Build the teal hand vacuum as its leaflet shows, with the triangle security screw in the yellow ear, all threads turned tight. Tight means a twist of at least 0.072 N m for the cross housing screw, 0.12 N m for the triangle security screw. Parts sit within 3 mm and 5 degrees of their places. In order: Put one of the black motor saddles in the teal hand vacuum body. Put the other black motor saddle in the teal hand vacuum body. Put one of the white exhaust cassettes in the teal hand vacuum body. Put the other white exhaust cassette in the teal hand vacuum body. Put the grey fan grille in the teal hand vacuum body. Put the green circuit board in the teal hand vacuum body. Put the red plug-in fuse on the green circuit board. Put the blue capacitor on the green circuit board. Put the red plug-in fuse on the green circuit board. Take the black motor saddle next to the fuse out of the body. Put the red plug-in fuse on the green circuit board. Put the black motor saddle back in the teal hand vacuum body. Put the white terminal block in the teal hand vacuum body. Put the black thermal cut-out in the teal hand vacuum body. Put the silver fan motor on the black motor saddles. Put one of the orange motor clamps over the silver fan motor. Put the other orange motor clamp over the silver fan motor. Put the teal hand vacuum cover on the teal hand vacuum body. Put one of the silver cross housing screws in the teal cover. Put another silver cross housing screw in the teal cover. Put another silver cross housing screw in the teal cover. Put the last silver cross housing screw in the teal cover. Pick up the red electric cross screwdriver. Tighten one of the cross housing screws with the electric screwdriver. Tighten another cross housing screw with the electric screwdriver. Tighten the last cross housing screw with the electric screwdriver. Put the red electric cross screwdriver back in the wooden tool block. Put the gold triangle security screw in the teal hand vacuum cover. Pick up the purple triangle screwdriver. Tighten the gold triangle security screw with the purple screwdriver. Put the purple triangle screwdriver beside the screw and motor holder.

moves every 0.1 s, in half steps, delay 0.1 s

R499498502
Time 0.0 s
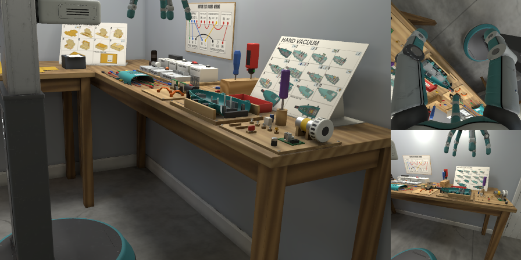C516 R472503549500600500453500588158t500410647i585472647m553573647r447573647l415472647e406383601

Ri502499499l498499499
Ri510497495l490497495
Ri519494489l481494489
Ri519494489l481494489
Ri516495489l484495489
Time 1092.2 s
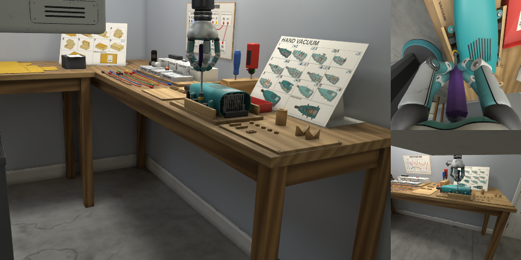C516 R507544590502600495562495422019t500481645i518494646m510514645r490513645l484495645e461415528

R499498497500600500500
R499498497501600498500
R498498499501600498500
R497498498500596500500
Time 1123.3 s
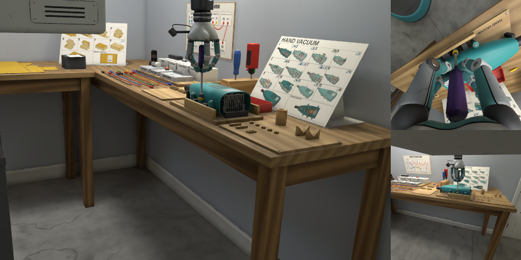C516 R507544591505600500589495545019t500481645i519494646m511514645r491513645l484495645e461414527

R498498496501570498500t502520488
R498498496501570498500t502520488l520501488
R499498497500568500500t502520488l520500488
R499498497500570500500t502520488i470502480m489486490r504488493l520499488
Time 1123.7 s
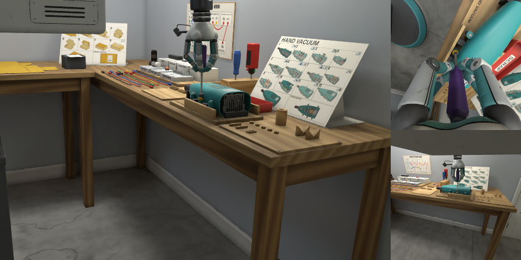C516 R507544591505600498600495495020t500481646i519492646m513512645r493514644l485496645e460415528

R499498497500564500500t502520488i470503480m488487490r503487493l520498488
R499498497500494500500t502520488i470505480l520496489
Rt502521487i470507478m486489490r501486493l521493488
Rt502520488i472508479m488490492r503485493l524492487
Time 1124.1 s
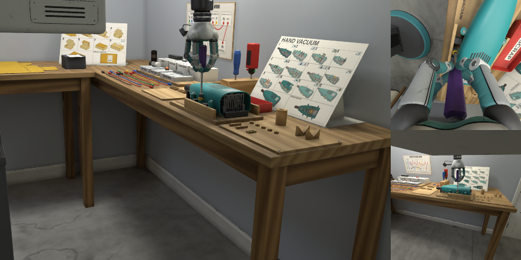C516 R507544591505600497599495485019t500481646i515490645m512511644r492515645l482498645e461415528

Rt502521487i472509479r503485492l525492486
Rt502521488i473509480
Rt502520487m490490492l526493485
Rt502520488i474508481r505485491l527493485
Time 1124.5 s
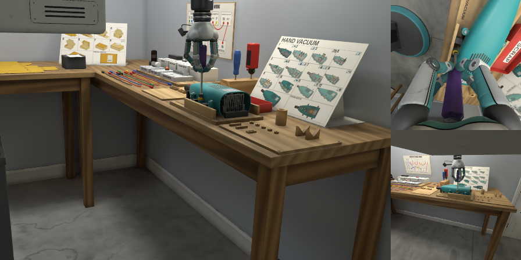C516 R507544591505600497599495485019t500481646i515492644m510512644r489514645l481496646e461415528

Rt502520488i474508481
Rt502520488i475508481r506484491
Rt502520488
Rt502520488i475509482m491490492l528493484
R499496497502496501500t502520487
